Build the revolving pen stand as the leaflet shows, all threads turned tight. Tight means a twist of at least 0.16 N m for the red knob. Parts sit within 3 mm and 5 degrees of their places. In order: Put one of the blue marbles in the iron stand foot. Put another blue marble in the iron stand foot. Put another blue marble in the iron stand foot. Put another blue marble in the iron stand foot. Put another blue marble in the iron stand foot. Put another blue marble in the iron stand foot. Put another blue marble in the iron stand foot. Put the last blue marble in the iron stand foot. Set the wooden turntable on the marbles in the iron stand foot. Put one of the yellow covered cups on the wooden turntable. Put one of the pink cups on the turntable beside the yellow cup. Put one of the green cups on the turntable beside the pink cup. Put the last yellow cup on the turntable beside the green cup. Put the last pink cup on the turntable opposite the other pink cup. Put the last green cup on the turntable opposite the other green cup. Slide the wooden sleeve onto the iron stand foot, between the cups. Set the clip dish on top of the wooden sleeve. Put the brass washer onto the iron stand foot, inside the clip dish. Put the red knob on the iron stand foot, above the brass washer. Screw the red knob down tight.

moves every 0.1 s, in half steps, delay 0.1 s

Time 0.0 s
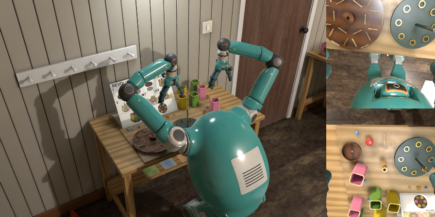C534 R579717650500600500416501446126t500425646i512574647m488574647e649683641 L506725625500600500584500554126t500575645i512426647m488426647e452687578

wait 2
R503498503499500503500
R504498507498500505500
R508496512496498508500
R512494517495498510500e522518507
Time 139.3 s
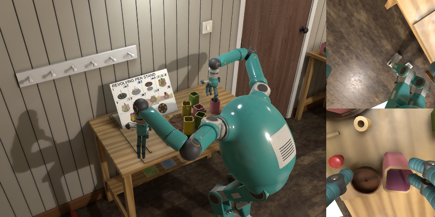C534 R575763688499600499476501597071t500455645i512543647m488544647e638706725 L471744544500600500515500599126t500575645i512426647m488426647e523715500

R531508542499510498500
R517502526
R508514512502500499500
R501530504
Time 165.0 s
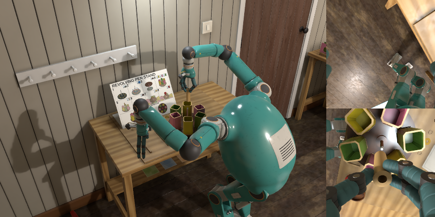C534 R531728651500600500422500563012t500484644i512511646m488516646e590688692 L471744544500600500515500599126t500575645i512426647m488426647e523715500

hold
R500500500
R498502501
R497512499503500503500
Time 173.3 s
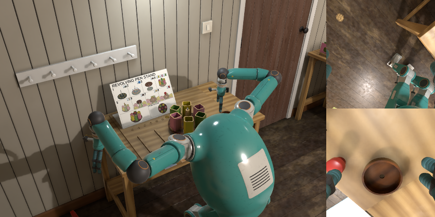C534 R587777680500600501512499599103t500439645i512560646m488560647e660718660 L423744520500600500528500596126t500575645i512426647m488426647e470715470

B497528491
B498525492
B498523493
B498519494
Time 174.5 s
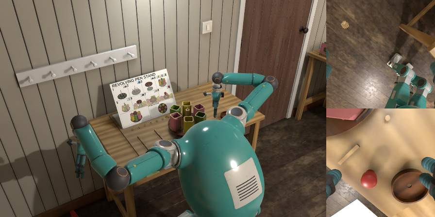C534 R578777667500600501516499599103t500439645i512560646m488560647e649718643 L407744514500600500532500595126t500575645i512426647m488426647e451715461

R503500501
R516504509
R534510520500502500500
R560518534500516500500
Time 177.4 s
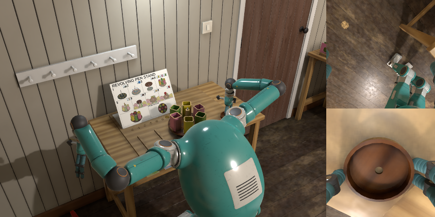C534 R602795680500600500537500593084t500446645i512547646m488548646e657720633 L407744514500600500532500595126t500575645i512426647m488426647e451715461

Rt500512500i500490500m500492500
Rt500515500i500488500m500489500
Rm500489500
Rt500516500i500487500m500487500
R500496500
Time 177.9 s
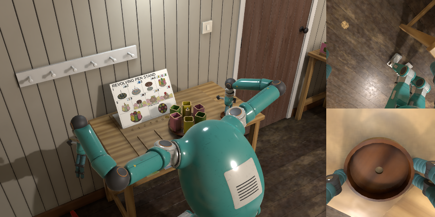C534 R602795680500600500537500593081t500448645i512546646m488547646e657720633 L407744514500600500532500595126t500575645i512426647m488426647e451715461

R500478500
R500454500
R492424496500496500500
R482400489500492500500
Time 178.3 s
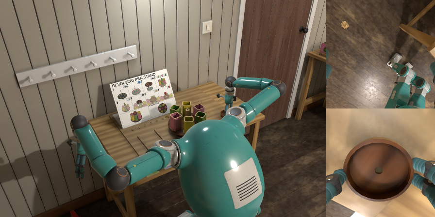C534 R602790680500600500537500593081t500447645i512546647m488546647e658720632 L407744514500600500532500595126t500575645i512426647m488426647e451715461

R457394481499482498500
R433400470499472498500
R411416463500464500500
R397432457500460500500
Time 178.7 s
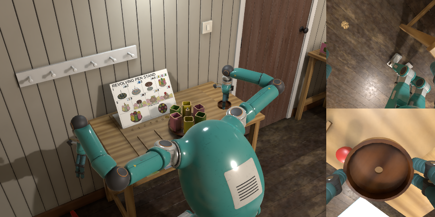C534 R592768676500600500524500597081t500447645i512546647m488546647e655718636 L407744514500600500532500595126t500575645i512426647m488426647e451715461

R391448455499460498500
R390458455499458498500e418472562
R387464454498458501500e409468556
R384464451500458500500e399462550
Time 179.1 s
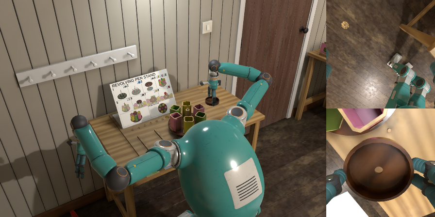C534 R569756667501600500493500600081t500447645i512546647m488546647e639713650 L407744514500600500532500595126t500575645i512426647m488426647e451715461

R382466452500460500500
R384464451498464501500
R398458457498472501500
R416452465501480502500
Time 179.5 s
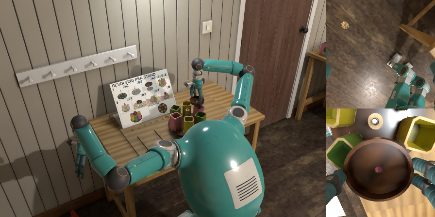C534 R543748656501600500464500593081t500447645i512546647m488546647e615706659 L407744514500600500532500595126t500575645i512426647m488426647e451715461

R448458478501488502500e444474498
R477476489
R493516498
R498554501
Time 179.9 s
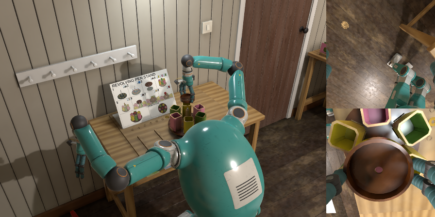C534 R530739651501600500455500589081t500447645i512546647m488546647e601701660 L407744514500600500532500595126t500575645i512426647m488426647e451715461

R501564502
R501552502
R500530500
hold
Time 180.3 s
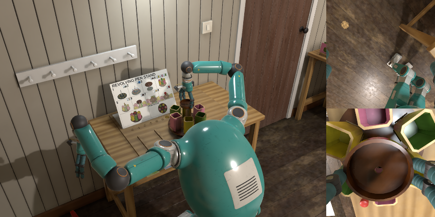C534 R530751651500600500455500589081t500447645i512546647m488546647e602705662 L407744514500600500532500595126t500575645i512426647m488426647e451715461

hold
hold
R503500501
R506504504499500503500
R506506506
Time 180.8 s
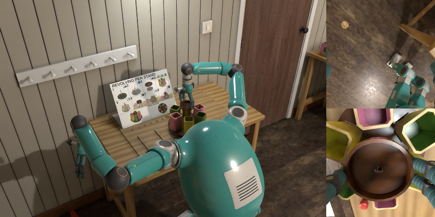C534 R530752651500600500455500589081t500447645i512546647m488546647e603706662 L407744514500600500532500595126t500575645i512426647m488426647e451715461

R506508504499500503500
R503510501e508498497
R500510500
R500510500
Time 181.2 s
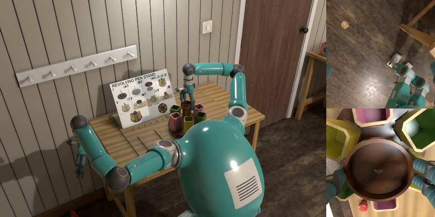C534 R531754652498600499455500589081t500447645i512546647m488546647e605707662 L407744514500600500532500595126t500575645i512426647m488426647e451715461

R500512500
R500512500
R500510500
R500510500
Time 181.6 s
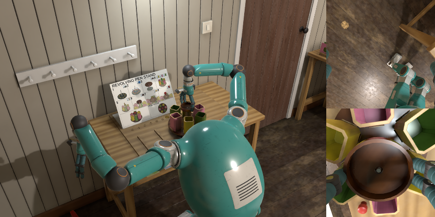C534 R531756652498600499455500589081t500447645i512546647m488546647e605707662 L407744514500600500532500595126t500575645i512426647m488426647e451715461

R500512500
R500512500
R500508500
R500504500
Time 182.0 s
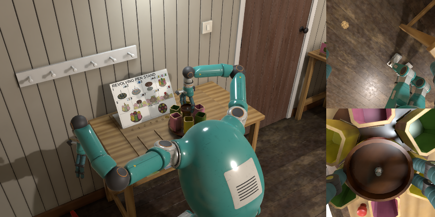C534 R531759651498600500455500589081t500447645i512546647m488546647e606708663 L407744514500600500532500595126t500575645i512426647m488426647e451715461

hold
hold
hold
Rt500515500i500489499m500489499
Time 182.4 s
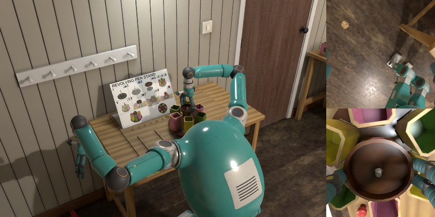C534 R531759651498600499455500589081t500447645i512546647m488546647e606708663 L407744514500600500532500595126t500575645i512426647m488426647e451715461

Rt500509502i500496501m500496501
Rt500496504i500505503m500507503
Rt500486502i500521501m500522501
Rt500481499i500524499m500525499
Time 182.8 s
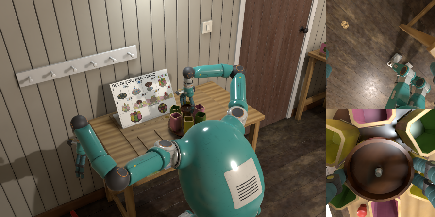C534 R531759651498600499455500589084t500447647i512548648m488548648e606708663 L407744514500600500532500595126t500575645i512426647m488426647e451715461

Rt500485498i500518498
Ri500510498m500509498
Rt500495499i500505499
hold
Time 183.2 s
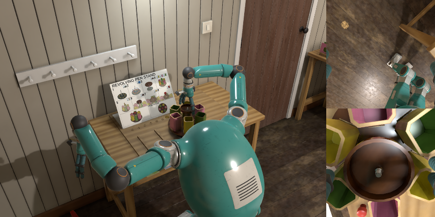C534 R531759651498600499455500589126t500428646i512571647m488572647e606708663 L407744514500600500532500595126t500575645i512426647m488426647e451715461

hold
Rm500501500
R500496500t500499500
R500482500
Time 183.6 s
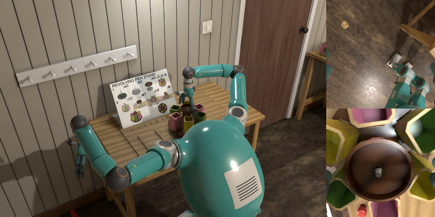C534 R531759651498600499455500589126t500425646i512574647m488574647e606708663 L407744514500600500532500595126t500575645i512426647m488426647e451715461

R499466498
R497454497
R491454499
R478470503500502500500
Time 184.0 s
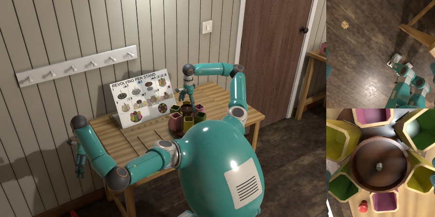C534 R531753651498600499455500589126t500424646i512574647m488574647e605706662 L407744514500600500532500595126t500575645i512426647m488426647e451715461

R463488509499510498500t500506500i500494500m500494500
R449506511499532498500t500512500i500488500m500488500e449488500
R441516514501552497500i500489500m500489500e444488498
R444518515501562497500t500509499i500489499m500490499e446492497
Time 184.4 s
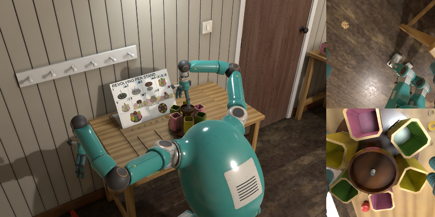C534 R524750653499600499465501594119t500431646i512567647m488568647e597704662 L407744514500600500532500595126t500575645i512426647m488426647e451715461

R452516514501562497500t500507499i500489499m500490499
R459514516501562497500t500506500i500489500m500489500
R462516519501564497500t500506500i500487500m500488500
R466516524502564499500t500507500i500487495m500488497
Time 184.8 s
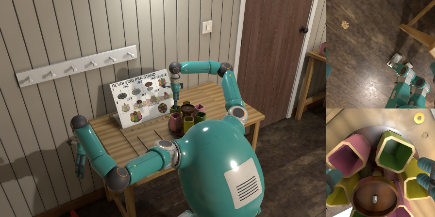C534 R513753656502600500512500599095t500441646i512553646m488554646e586703661 L407744514500600500532500595126t500575645i512426647m488426647e451715461

R470516525504562499500t500508500i500488492m500488494
R474516528503564497500t500509500i500487485m500487487e470496493
R477516531504564499500t500509498i500488488m500488486e475496494
R480514534504562499500t500509494i500489492m500489490e477500495
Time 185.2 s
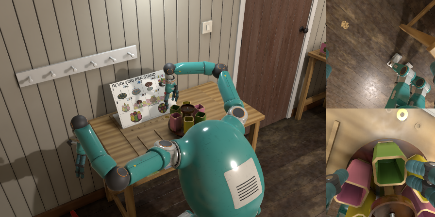C534 R506757662504600501557497582070t500450646i512536638m488538640e578703660 L407744514500600500532500595126t500575645i512426647m488426647e451715461

R484514539504562499500t500509491i500491498m500490496
R485514543504562499500t500511487i500495499m500494499
R486512547504562499500t500512489i500496500m500495500
R488506553504560499500t500509493
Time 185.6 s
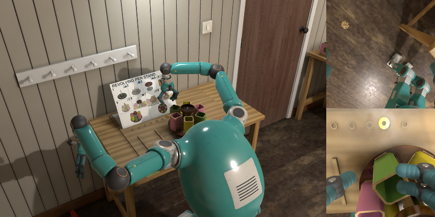C534 R502760670505600501588495547045t500463637i512525631m488525631e573704660 L407744514500600500532500595126t500575645i512426647m488426647e451715461

R488498553504552499500t500507497
R488486540504532499500t500505499
R490478527502516499500t500501501
R494484513t500503500
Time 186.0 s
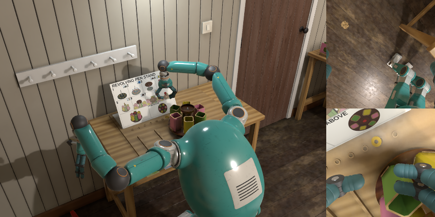C534 R500760681507600501599493511032t500473629i512523630m488523631e567705658 L407744514500600500532500595126t500575645i512426647m488426647e451715461

R497506503
R501538502
R501568504t500501500
R504592505e510530516
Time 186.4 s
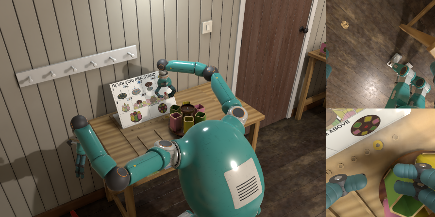C534 R499761683507600502599493509030t500476629i512523630m488523631e566707659 L407744514500600500532500595126t500575645i512426647m488426647e451715461

R506602504
R506598504
R504586505
R503564503
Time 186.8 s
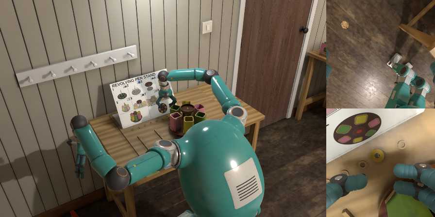C534 R500782684507600502599493509029t500476629i512523630m488523631e567715662 L407744514500600500532500595126t500575645i512426647m488426647e451715461

R501544502
R501520502
hold
R500498500
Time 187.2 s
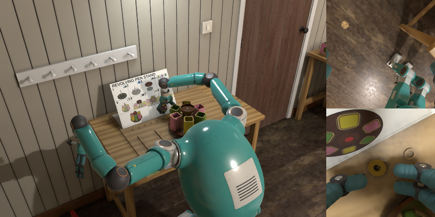C534 R501792684507600502599493509029t500476629i512523630m488523631e567720663 L407744514500600500532500595126t500575645i512426647m488426647e451715461

hold
R499504498
R497520497501500497500
R495534498501500496500
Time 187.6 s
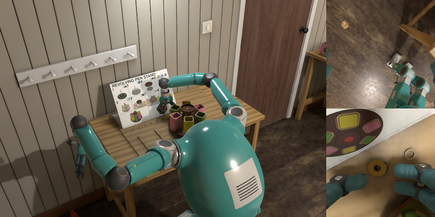C534 R501793684507600502599493509029t500476629i512523630m488523631e567720664 L407744514500600500532500595126t500575645i512426647m488426647e451715461

R495532498501502496500
R500522500
R500512500
R500508500
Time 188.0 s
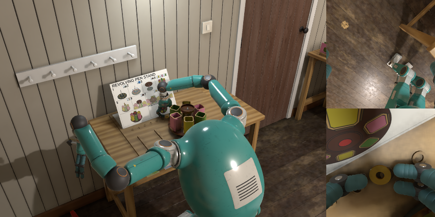C534 R500799684510599502599490508029t500476629i512523630m488523631e564723663 L407744514500600500532500595126t500575645i512426647m488426647e451715461

hold
hold
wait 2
R500502500
R500504500
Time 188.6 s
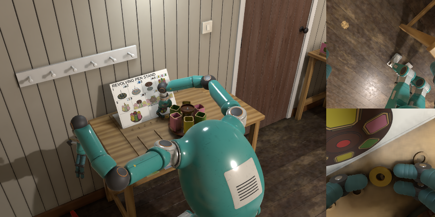C534 R500800684510599502599490508029t500476629i512523630m488523631e564723663 L407744514500600500532500595126t500575645i512426647m488426647e451715461

hold
R502504499t500505500i500495500m500495500
hold
Ri500495500m500495500
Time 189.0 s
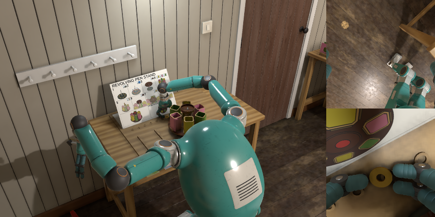C534 R500800684509600502599490508025t500478629i512520631m488521631e564724663 L407744514500600500532500595126t500575645i512426647m488426647e451715461

Rt500503500i500499500m500498500
Ri500501500m500501500
Rt500503500m500501500
Rt500503500
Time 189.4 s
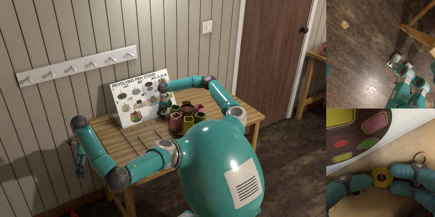C534 R500800684510600502599490508021t500481629i512519631m488519631e564724663 L407744514500600500532500595126t500575645i512426647m488426647e451715461

Rt500504501
R501504502t500499500i500499500m500499500
Rt500502498i500496498m500496498
Rt500504497i500494497m500493497
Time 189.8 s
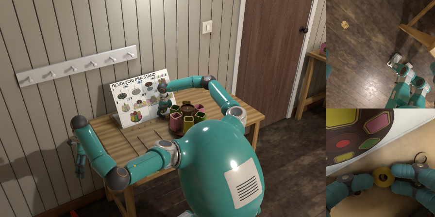C534 R500800684510600502599490508020t500483629i512520631m488520631e564724663 L407744514500600500532500595126t500575645i512426647m488426647e451715461

Rt500506497i500493497m500493497
hold
R500502500i500494498
hold
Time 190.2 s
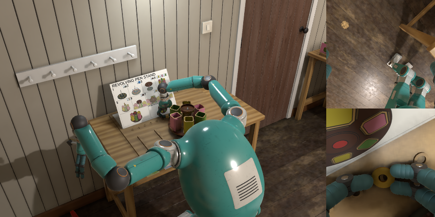C534 R500800684510600502599490508018t500483628i512519630m488519630e564724663 L407744514500600500532500595126t500575645i512426647m488426647e451715461

hold
R500500500
R498498501
R498494501
R498490501
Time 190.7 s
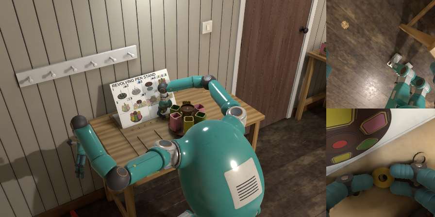C534 R500800684510599502599490508018t500483629i512518630m488518630e564724663 L407744514500600500532500595126t500575645i512426647m488426647e451715461

R500488500
R500488500t500507497i500494498m500494498
R500492500
hold
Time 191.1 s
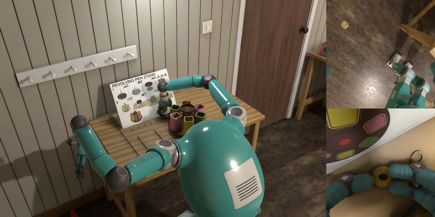C534 R500798684510600502599490508017t500483629i512517630m488517630e565723663 L407744514500600500532500595126t500575645i512426647m488426647e451715461

hold
R500494500
R500488500
R500476500
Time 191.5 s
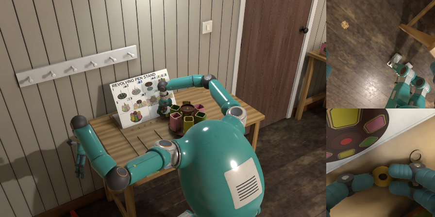C534 R500797684510600502599490508016t500483630i512517630m488517630e565722663 L407744514500600500532500595126t500575645i512426647m488426647e451715461

R500464500
R500448500
R500434500
R502418499500498500500
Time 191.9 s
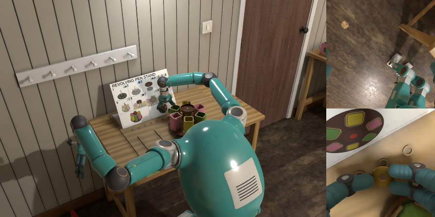C534 R500788684510600502599490508016t500483630i512517630m488517630e565719663 L407744514500600500532500595126t500575645i512426647m488426647e451715461

R505408496500496500500
R513404487498490501500
R523408475497480503500t500508496i500494498m500493498
R540422461496474506500e560454496
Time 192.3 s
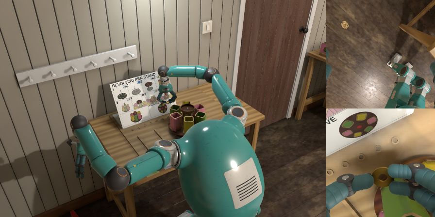C534 R502768682509600502599491514016t500483630i512516630m488517631e568710661 L407744514500600500532500595126t500575645i512426647m488426647e451715461

R552440448494470506500
R561460439494466508500
R566478433494466508500
R568490432496470508500
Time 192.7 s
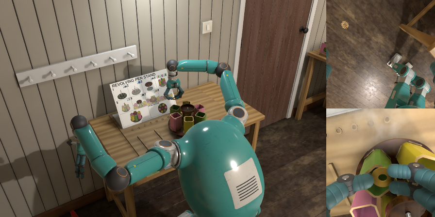C534 R513756670502600500593498537016t500483630i512516630m488517631e583702661 L407744514500600500532500595126t500575645i512426647m488426647e451715461

R566494433496474506500
R558494440497480503500e565494492
R547494452499488503500
R531494468498494501500
